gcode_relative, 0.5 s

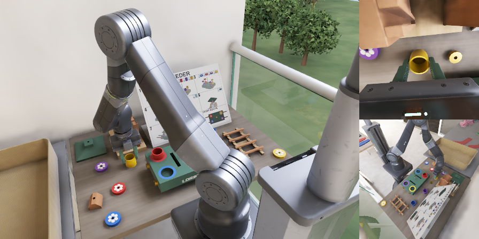R 488 177 37, 0 -1 -100, -1 -100 1, 43. Base. Camera -294 258 738, 76 -31 -57, -41 -91 -6

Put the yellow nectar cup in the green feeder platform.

G91 G1 X-0.4 Y-3.2 Z19.1 A0.3 B-0.3 C0.0 S32.8
